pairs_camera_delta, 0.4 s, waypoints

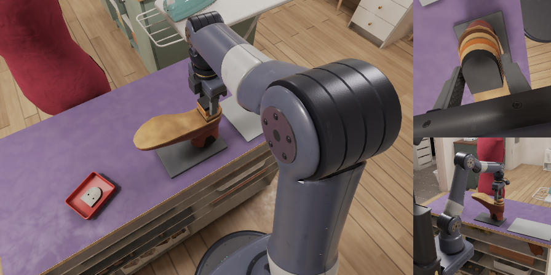R 3 -95 673, 2 52 85, 52 72 -45, 49. Base. Camera 731, -2 -51 -86

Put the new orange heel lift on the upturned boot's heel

position x=+1 y=+5 z=+7 rotation rx=-0.1 ry=+0.0 rz=+0.0 grip=-10 | base forward=+0 left=+0 turn_left=+0.0
